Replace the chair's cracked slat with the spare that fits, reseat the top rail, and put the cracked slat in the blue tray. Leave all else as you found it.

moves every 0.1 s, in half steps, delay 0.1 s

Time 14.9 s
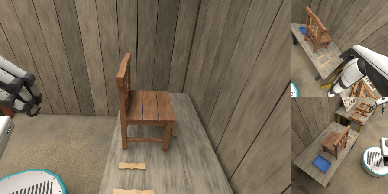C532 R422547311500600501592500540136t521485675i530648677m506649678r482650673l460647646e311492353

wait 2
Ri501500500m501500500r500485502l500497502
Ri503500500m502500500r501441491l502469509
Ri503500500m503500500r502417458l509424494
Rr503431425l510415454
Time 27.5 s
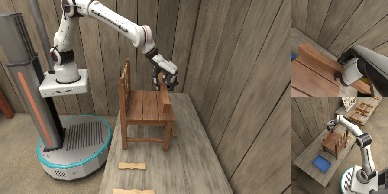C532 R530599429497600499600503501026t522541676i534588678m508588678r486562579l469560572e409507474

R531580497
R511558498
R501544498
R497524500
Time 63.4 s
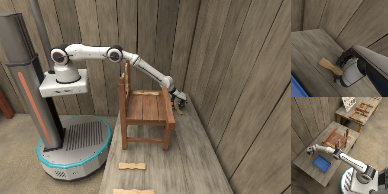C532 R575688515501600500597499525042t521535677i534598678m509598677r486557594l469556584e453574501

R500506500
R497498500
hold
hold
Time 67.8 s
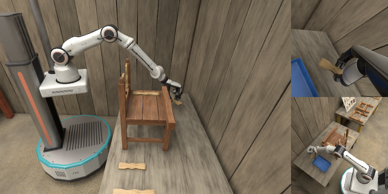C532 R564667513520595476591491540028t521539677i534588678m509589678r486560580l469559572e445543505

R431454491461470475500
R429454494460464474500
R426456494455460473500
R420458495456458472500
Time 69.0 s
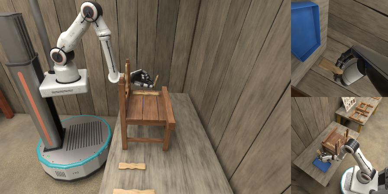C532 R514634510596520480519506598028t521539677i534588678m509589678r486560580l469559572e424513495

R384444480502462465500
R381440475509464467500
R380440470516466470500
R383440462519468477500
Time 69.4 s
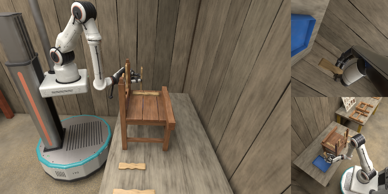C532 R489620508600497508492501600028t521539677i534588678m509589678r486560580l469559572e420514476

R387440452520472482500
R393440440516478487500
R404442428513484492500
R423446407504496498500
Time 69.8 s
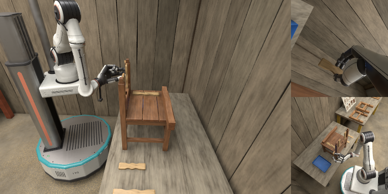C532 R465606497595484525473490596028t521539677i534588678m509589678r486560580l469559572e407513458

R440448390497506500500
R463452379492514504500
R482458373490520508500
R496464373489524509500
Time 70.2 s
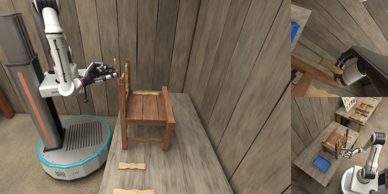C532 R454596473597487521477492597028t521539677i534588678m509589678r486560580l469559572e386505456

R504466369491526513500
R512470382495526514500
R521474397496524512500
R529484437498516506500
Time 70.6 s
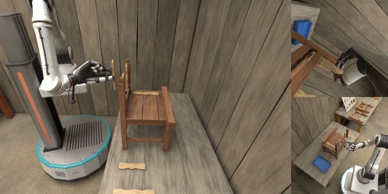C532 R455589447600498506494496600028t521539677i534588678m509589678r486560580l469559572e377500461

R531492473t503517496m500492497l500501500
R523498494
R510500500500504500500
R503500500
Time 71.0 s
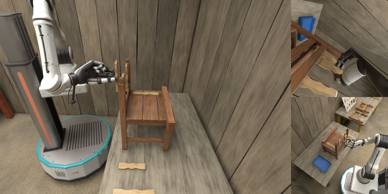C532 R460588441600499501499496600028t521539677i534588678m509589678r486561580l469560572e377499462

hold
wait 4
R500500503
hold
R500500503
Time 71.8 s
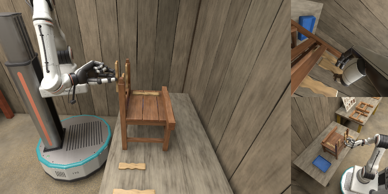C532 R460588441600500500500496600028t521539677i534588678m509589678r486561580l469560572e377499462

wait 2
R512502501500500497500
R527504500
R536506498500500497500
R536502501
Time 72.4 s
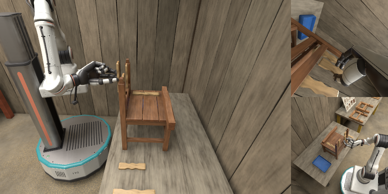C532 R463589441600498500500496600028t521539677i534588678m509589678r486561580l469560572e379500461

R533502501
R528500502
R516500501
hold
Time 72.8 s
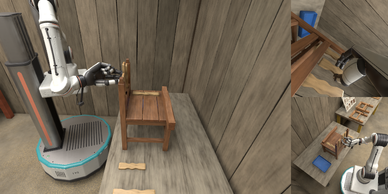C532 R471590441600498500500496600028t521539677i534588678m509589678r486561580l469560572e382502460

R500498500
hold
hold
Rt501517496
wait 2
R499500502
R499504502
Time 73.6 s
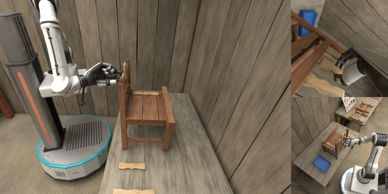C532 R471590441600498500500496600028t521539677i534588678m509589678r486561580l469560572e383502460

R500506500499500502500
R500508500
R500510503
R500510503
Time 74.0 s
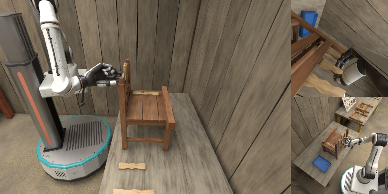C532 R471591440600498500500497600028t521539677i534588678m509589678r486561580l469560572e383502459

R499508502
R499508502
R499510502
R499510502
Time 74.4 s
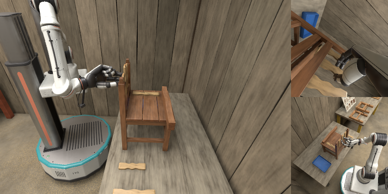C532 R471593441600498500500497600028t521539677i534588678m509589678r486561580l469560572e384503458

R500510500
R500510500
R500508503
R500508503
